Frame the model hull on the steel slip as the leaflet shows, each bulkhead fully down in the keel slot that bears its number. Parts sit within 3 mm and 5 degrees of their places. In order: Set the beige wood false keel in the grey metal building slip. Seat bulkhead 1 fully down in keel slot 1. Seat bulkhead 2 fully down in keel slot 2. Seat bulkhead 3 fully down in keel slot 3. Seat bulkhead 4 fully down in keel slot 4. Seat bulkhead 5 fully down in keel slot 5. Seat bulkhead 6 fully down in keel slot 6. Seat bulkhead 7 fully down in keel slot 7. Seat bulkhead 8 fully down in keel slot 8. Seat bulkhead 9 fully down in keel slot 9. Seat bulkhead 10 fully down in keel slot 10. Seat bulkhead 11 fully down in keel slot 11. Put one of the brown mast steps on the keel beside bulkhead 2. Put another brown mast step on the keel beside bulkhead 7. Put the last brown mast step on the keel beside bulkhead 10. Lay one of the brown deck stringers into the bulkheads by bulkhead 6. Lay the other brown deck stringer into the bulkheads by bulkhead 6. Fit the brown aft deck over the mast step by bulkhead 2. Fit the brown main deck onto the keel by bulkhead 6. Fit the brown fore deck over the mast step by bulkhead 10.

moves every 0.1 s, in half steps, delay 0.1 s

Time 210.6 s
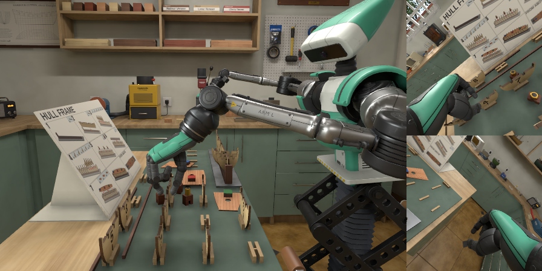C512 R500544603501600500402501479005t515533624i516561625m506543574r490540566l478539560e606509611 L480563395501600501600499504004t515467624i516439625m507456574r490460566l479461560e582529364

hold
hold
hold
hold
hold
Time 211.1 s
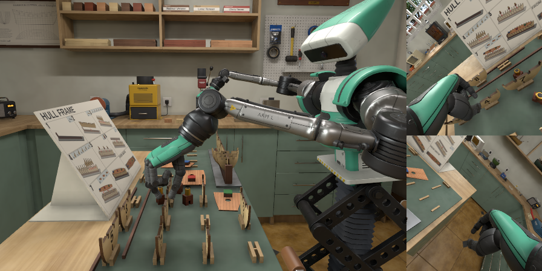C512 R500544603501600500402501479005t515533624i516561625m506543574r490540566l478539560e606509611 L480564394500600500600500505004t515467624i516439625m507456574r490460566l479461560e583529364

L500502500e502496499
L500506500e502496499
L500514500e500498500
L500520500e500502500
L500522500500502500500
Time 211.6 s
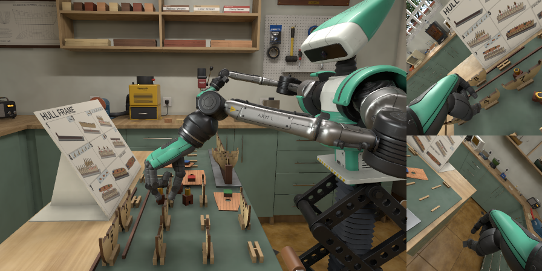C512 R500544603501600500402500479005t515533624i516561625m506543574r490540566l478539560e606509611 L480566394500600500600500505004t515467624i516439625m507456574r490460566l479461560e583528364

L500522500
L500516500
L500512500
L500506500
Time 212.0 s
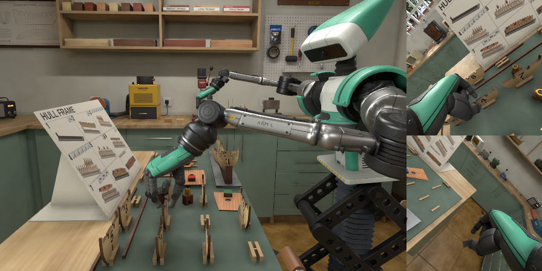C512 R500544603501600500402501479005t515533624i516561625m506543574r490540566l478539560e606509611 L480570395500600500600500504004t515467624i516439625m507456574r490460566l479461560e583529364

hold
hold
hold
Lt500496500i500504500
hold
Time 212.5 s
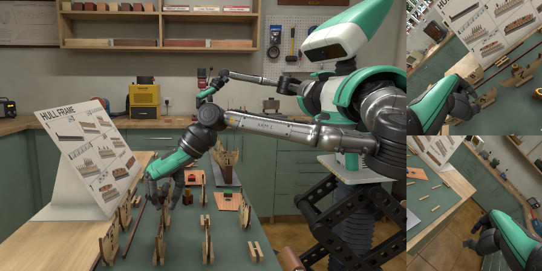C512 R500544603501600500402501479005t515533624i516561625m506543574r490540566l478539560e606509611 L480571394500600500600500504004t515467624i516439625m507456574r490460566l479461560e583529364

Li500504500
Lt500497500i500504500
Lt500497500i500504500
Lt500497500i501505500
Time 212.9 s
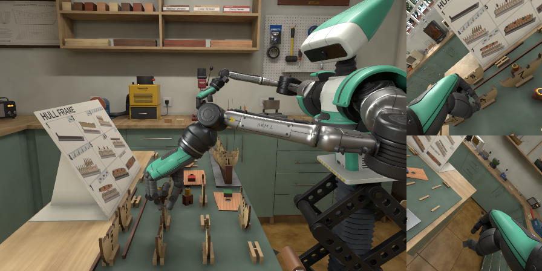C512 R500544603501600500402501479005t515533624i516561625m506543574r490540566l478539560e606509611 L480571395500600500600500504000t515462624i516444626m507456574r490460566l479461560e583529364

Lt500498499i500503499
Lt500493498i501507497m500500498r500500498l500500498
Lt501488496i502511495m500500497r500500497l501500497
Lt501488496m500500497r500500497
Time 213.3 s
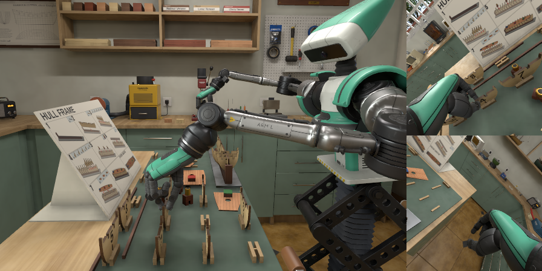C512 R500544603501600500402501479005t515533624i516561625m506543574r490540566l478539560e606509611 L480571395500600500600500504000t515462624i516446625m507456573r490460565l479461559e583529364

L500496500t501488496i502512496m500500497r500500497l501499497
L500492500m500500497r500500497
L501482502m500500497r500500497l500500498
L503470505i502512495m500500497r500500497l500500498
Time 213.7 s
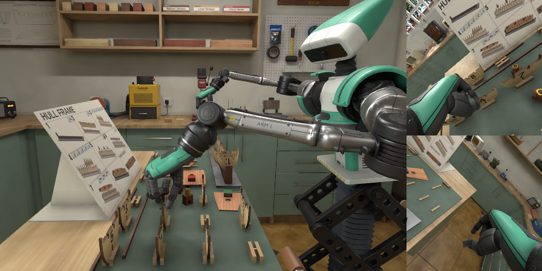C512 R500544603501600500402501479005t515533624i516561625m506543574r490540566l478539560e606509611 L480569395500600500600500504000t515461624i516446625m507456568r490460561l479460555e583529364

L507460517500506500500
L514456534500516500500m500500497r500499497l500499498
L522458556500524500500
L529464573501532502500t502488496m500500497l500499498
